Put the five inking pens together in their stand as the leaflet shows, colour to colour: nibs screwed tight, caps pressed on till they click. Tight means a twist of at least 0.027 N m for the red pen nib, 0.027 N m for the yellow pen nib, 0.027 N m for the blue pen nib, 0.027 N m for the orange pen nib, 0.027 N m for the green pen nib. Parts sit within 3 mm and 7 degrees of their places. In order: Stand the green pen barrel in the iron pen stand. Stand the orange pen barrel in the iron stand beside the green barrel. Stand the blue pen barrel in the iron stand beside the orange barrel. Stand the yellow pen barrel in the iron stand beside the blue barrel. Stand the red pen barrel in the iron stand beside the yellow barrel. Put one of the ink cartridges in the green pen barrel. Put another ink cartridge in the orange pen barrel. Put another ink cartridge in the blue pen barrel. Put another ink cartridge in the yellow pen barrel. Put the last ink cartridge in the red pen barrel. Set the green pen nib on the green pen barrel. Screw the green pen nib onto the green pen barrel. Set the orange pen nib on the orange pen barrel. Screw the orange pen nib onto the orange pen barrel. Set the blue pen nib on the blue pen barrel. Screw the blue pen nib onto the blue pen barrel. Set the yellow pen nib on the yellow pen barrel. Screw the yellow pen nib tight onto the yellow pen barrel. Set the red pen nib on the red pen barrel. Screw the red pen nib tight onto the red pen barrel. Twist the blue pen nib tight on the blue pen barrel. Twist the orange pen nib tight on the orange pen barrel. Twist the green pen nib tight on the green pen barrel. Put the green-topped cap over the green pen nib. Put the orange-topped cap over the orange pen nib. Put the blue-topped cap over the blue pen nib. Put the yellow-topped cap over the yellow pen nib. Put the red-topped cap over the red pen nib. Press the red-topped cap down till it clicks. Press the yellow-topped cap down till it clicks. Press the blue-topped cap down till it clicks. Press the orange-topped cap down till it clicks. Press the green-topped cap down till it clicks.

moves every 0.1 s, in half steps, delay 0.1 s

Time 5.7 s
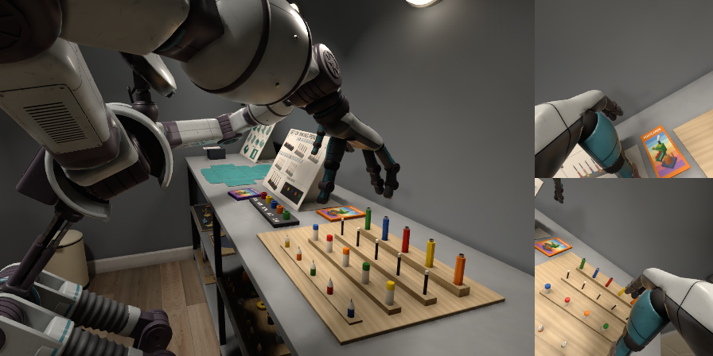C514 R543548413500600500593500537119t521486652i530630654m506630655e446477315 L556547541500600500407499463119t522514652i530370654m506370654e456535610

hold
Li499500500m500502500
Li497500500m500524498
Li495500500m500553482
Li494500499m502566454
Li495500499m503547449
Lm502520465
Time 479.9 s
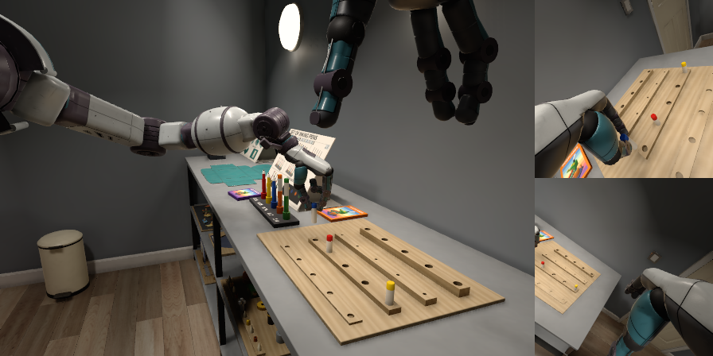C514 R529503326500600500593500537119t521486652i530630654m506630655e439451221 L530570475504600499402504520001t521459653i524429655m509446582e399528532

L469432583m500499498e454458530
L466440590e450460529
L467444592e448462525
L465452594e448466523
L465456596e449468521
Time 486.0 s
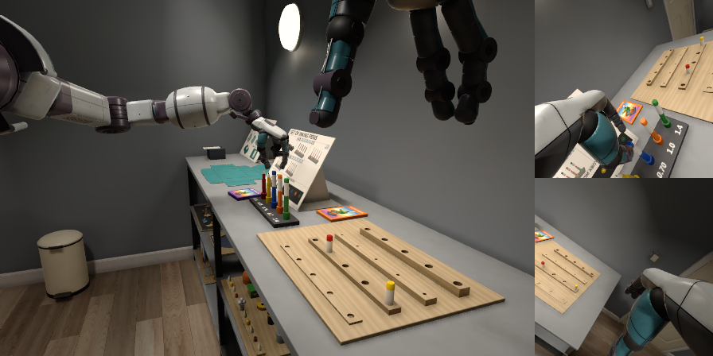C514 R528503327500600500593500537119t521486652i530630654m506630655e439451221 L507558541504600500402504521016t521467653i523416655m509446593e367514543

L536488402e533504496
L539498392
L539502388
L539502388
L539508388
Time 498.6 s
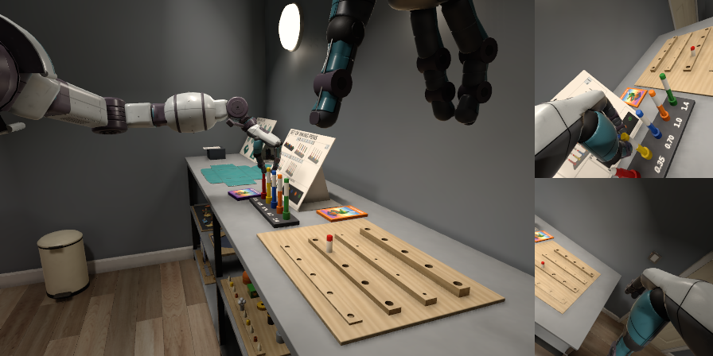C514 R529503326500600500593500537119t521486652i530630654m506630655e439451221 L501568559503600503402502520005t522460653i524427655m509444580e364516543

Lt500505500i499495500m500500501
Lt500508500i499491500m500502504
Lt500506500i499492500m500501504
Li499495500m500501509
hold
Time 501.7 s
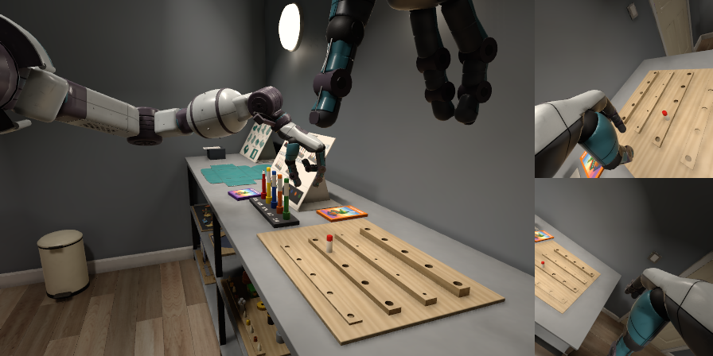C514 R528503326500600500593500537119t521486652i530630654m506630655e439450221 L529562477502600501402502521016t521468653i523417655m509446593e400526532

L536532396e564530462
L534542402e560530460
L533550408e556534457
L526554429e539536463
L517556452498500500500e524532471
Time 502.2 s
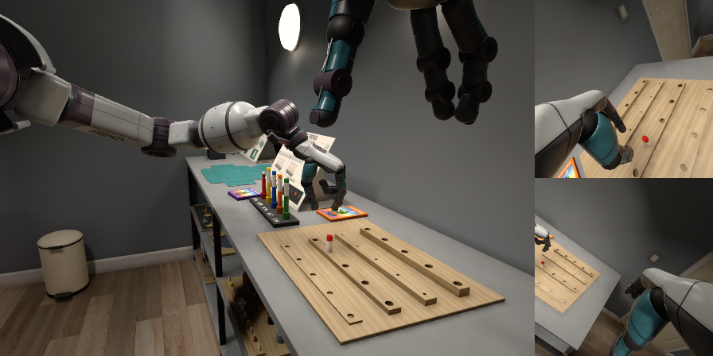C514 R529503326500600500593500537119t521486652i530630654m506630655e439450221 L537573454503600500402503521016t521468653i523417655m509446593e414535522

L509544477
L503530490
L498520498
L500512500
L500506500
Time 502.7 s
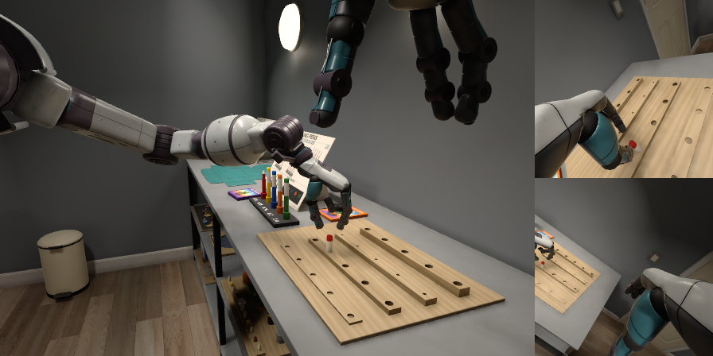C514 R528503327500600500593500537119t521486652i530630654m506630655e439450221 L538581450503600499402503521016t521468653i523417655m509446593e415539520

hold
hold
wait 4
L502512500
L502526500
L500536500
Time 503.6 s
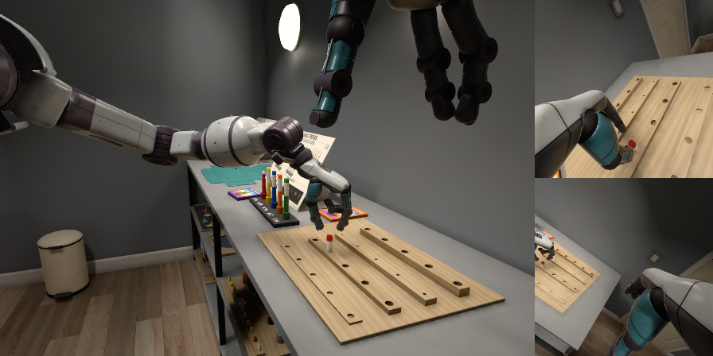C514 R528503326500600500593500537119t521486652i530630654m506630655e439451221 L539582450503600499402503521016t521468653i523417655m509446593e415540519

L500536500
L500532500
L500524500
L500512500
hold
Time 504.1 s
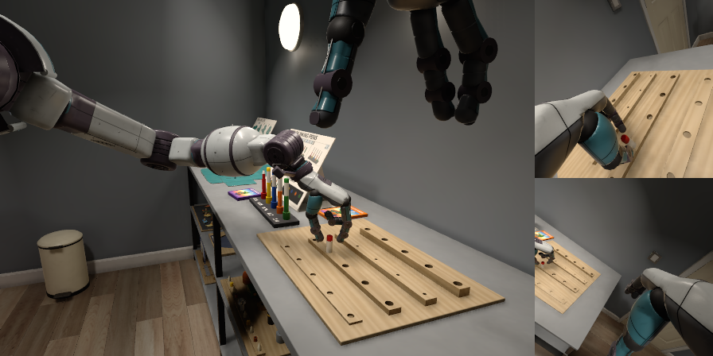C514 R529503327500600500593500537119t521486652i530630654m506630655e439451221 L539590450503600499402503521016t521468653i523417655m509446593e414543518

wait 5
Lt500497500i500503500
Lt500495500i501505500
hold
Lt500496500i501505500
Lt500496500i500505500
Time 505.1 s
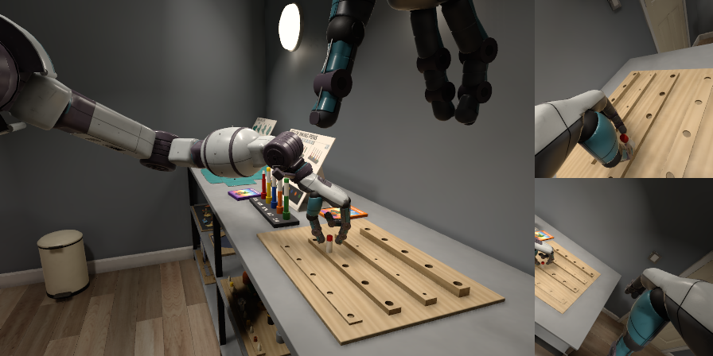C514 R529503326500600500593500537119t521486652i530630654m506630655e439451221 L539590450503600499402503521009t522463653i524421655m509446593e414543518

Lt500496500i500505500
Lt500496500i501505500
Lt500496500i501505500
Lt500498499i500503499
Lt500493497i501507497m500500497
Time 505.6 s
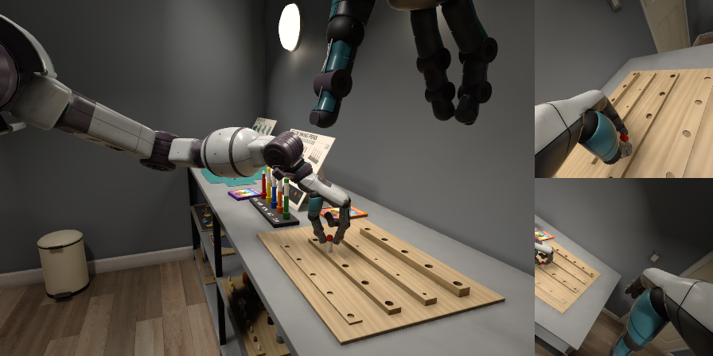C514 R529503326500600500593500537119t521486652i530630654m506630655e439451221 L539590450503600499402503521002t522460654i524427655m509446593e414543518

Lt501488496i502512496m500501496
Lt501487496i502512496m500501496
L500492500i502512496m500500496
L500474500t501487497i502512496m500500496
L499448506m500500496e506474513
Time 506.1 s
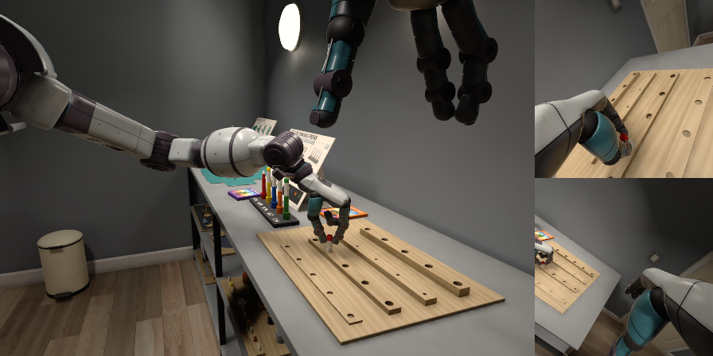C514 R529503327500600500593500537119t521486652i530630654m506630655e439451221 L539589450503600499402503521001t522459652i524428655m509446587e414542518

L496422514m500500496e506460519
L490408531e494452527
L481406552m500500496
L472420575
L468430590
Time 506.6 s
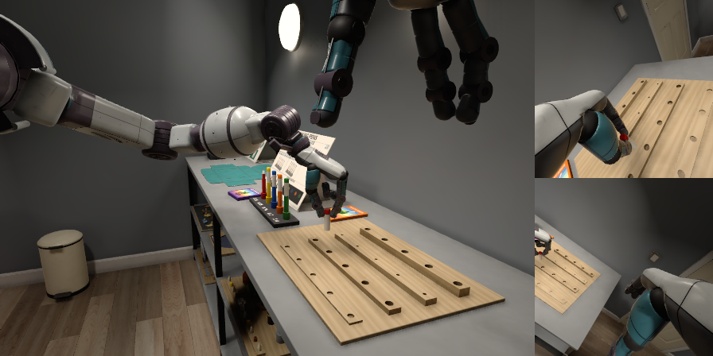C514 R529503326499600500593500537119t521486652i530630654m506630655e439451221 L536570458504600500402504521000t521458653i525428655m509446581e410532526

L464442600t502487496m500498498
L464448604e438458542
L463454606e436458540
L463460608e437462534
L461466608e437468530
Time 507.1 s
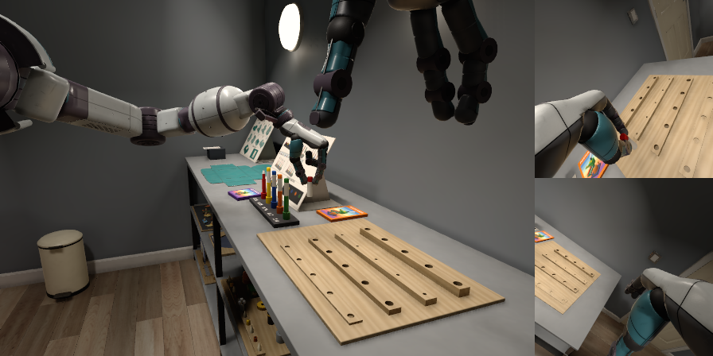C514 R529503327500600500593500537119t521486652i530630654m506630655e439451221 L527556483504600499402504521001t522458653i525428655m509445579e395522536

L463468610e438470526
L461472610e440472522
L461472610e443472519
L461474612e447474517
L461476612e452476514
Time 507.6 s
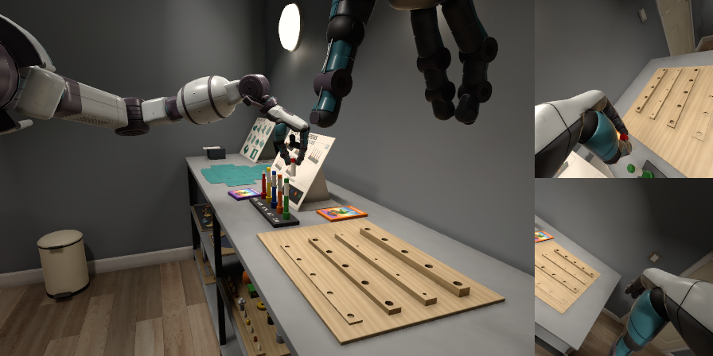C514 R529503327500600500593500537119t521486652i530630654m506630655e439451221 L517548511504600499402504521001t522458653i525428655m509444579e379515541

L463478612e454478512
L463478612
L461486612
L461486612
L458492613502500502500
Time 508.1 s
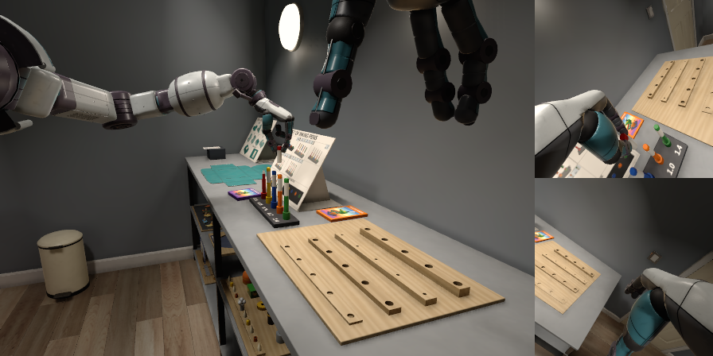C514 R529503326500600500593500537119t521486652i530630654m506630655e439451221 L508543539504600499402504521001t522458653i525428655m509444579e369510544

L460498614
L461506610e481486504
L464518602
L470532585
L479550562500500500500
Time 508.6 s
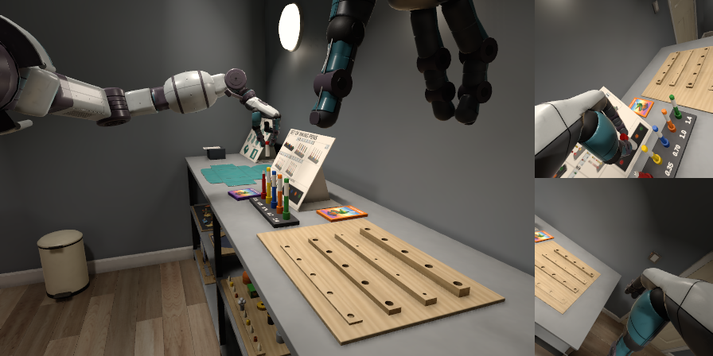C514 R528503327500600500593500537119t521486652i530630654m506630655e439451221 L498544566503600499402503521001t522458653i525428655m509444579e365509544

L487552537
L496542518
L499526504
L500514498
L500508498
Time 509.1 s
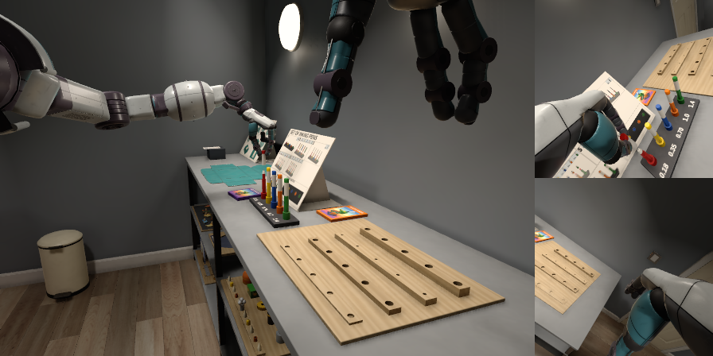C514 R529503327500600500593500537119t521486652i530630654m506630655e439451221 L496554573503600499402503521001t522458653i525428655m509444579e364512544

L500504500
hold
Lt503488496
hold
hold
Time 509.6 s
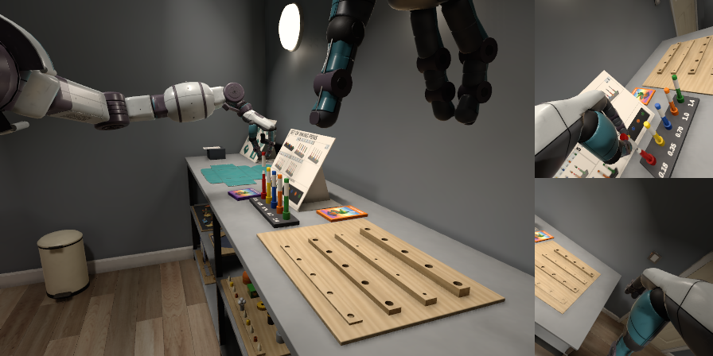C514 R529503327500600500593500537119t521486652i530630654m506630655e439451221 L496555573503600499402503521001t522458653i525428655m509444579e364512544

hold
hold
L500510502500500498500
L499522504
L499538504500500498500
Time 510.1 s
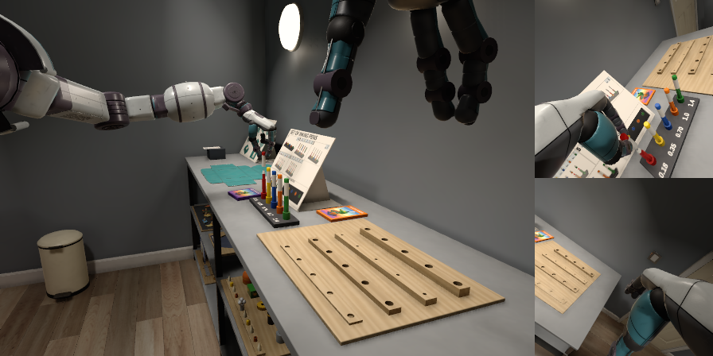C514 R529503326500600500593500537119t521486652i530630654m506630655e439451221 L496556573504600499402504521001t523458653i525428655m509444579e364512543

L500542502
L500546500
L500540500
L500532500
L500522500
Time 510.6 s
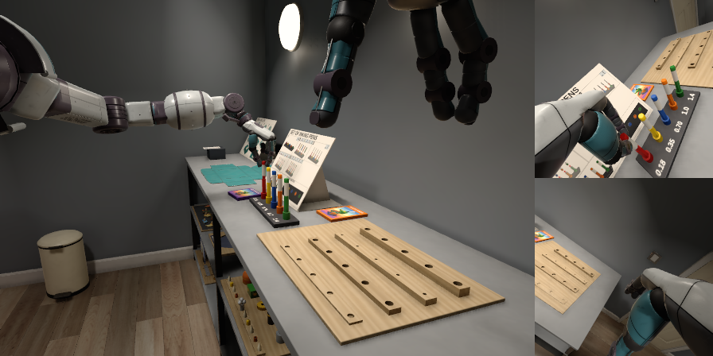C514 R529503327500600500593500537119t521486652i530630654m506630655e439451221 L496567574504600499402504521001t523458653i525428655m509444579e364516543

L500510500
hold
hold
hold
Lt501494498i501506498
Lt500501500i500501500
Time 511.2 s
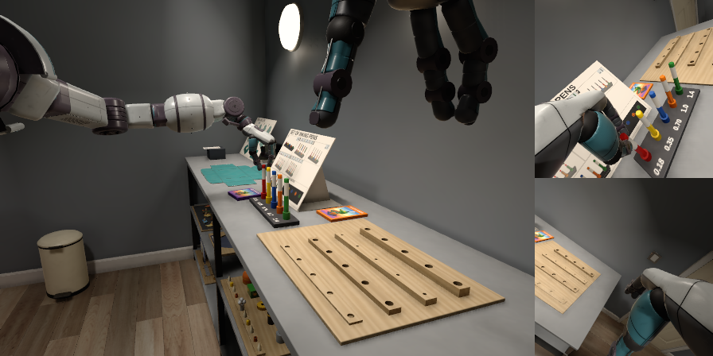C514 R528503326500600500593500537119t521486652i530630654m506630655e439451221 L496568574505600500402505521003t523460653i524427655m509444579e364516543

Li500499500
hold
Lt500501500i500499500
Li500499500
Lt500505500i499495500m500500501
L500500500t500508500i499491499m500500502
Lt499507500i498492500m500501509
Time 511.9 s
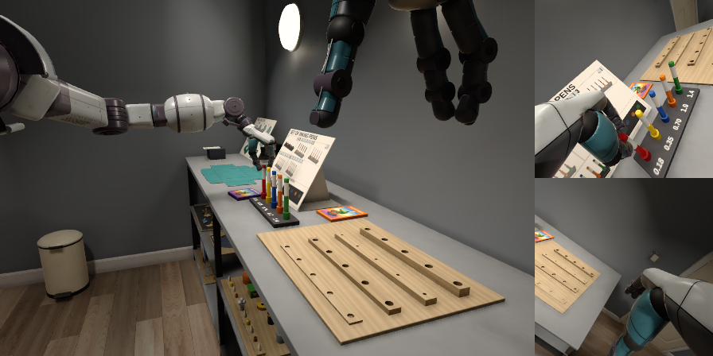C514 R529503327500600500593500537119t521486652i530630654m506630655e439451221 L496569574505600499402505521008t522463653i524423655m509445579e363516543

Lt499503500i499495500m500500507
Lm499500508
Lm499499504
hold
Lm500500503
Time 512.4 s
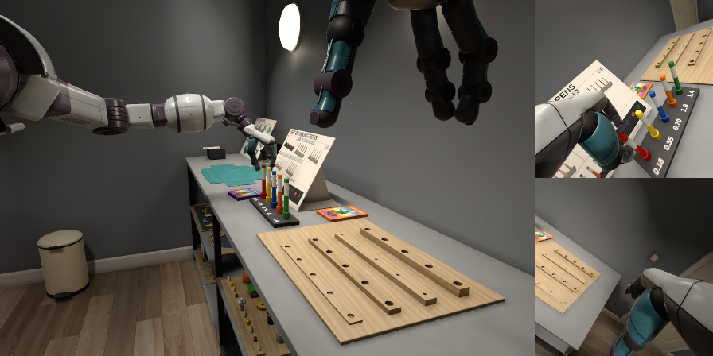C514 R529503326500600500593500537119t521486652i530630654m506630655e439451221 L496569574505600499402505521017t522468653i523416655m508445590e364516543

Lm500500502
Lm500500502
Lm500501502
L500498500
L500484500
L500470500e497484504
L500460500e497480504
L500462500
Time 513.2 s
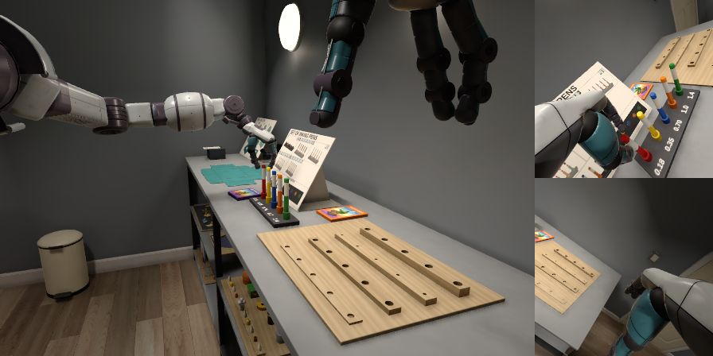C514 R529503327500600500593500537119t521486652i530630654m506630655e439451221 L496565574505600500402505521016t522468653i523416655m508446593e363514543

L500476498
L500492500
hold
hold
hold
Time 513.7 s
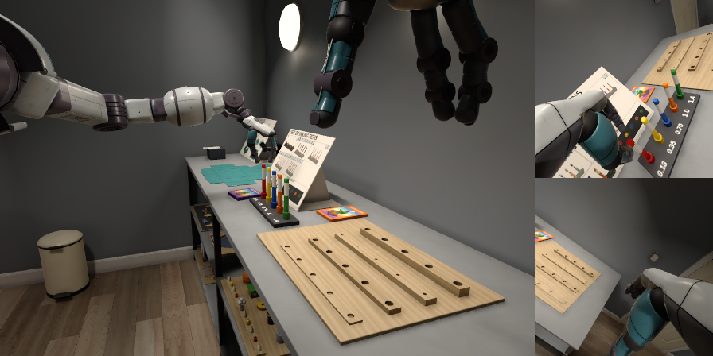C514 R529503327500600500593500537119t521486652i530630654m506630655e439451221 L496561574505600500402505521016t522468653i523416655m508446593e363513543

L500500500502500502500t500498500i500503500
L500500500501500504500t500496500i500504500
L500500502501500506500i501504500
L500500502499500506500t500497500i501504500
L500500502499500504500t500497500i501504500
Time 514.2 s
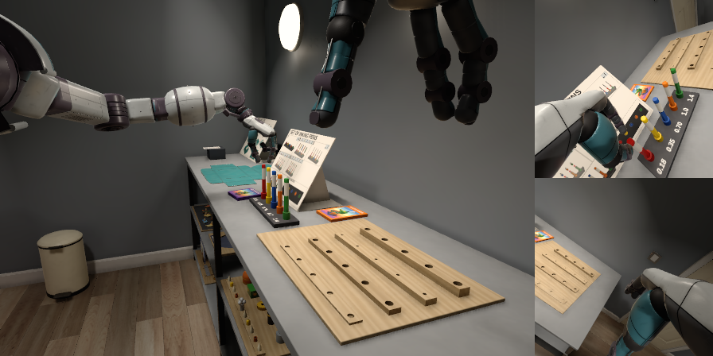C514 R529503326500600500593500537119t521486652i530630654m506630655e439451221 L495561574501600500402501521010t522464653i524421655m508446593e365513543

Li500504500
Lt500497500i500504500
Lt499497500i500504500
Li500504500
Lt500497500i501504500
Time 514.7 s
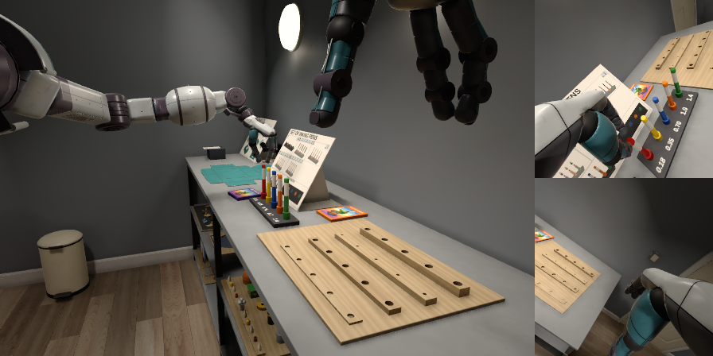C514 R528503326500600500593500537119t521486652i530630654m506630655e439451221 L495561574500600500402500521002t521460653i524427655m508446593e366513543

Lt500497500i500505500
Lt500497500i500505500
Lt500497500i500505500
Lt500497500i501504500
Lt500497501
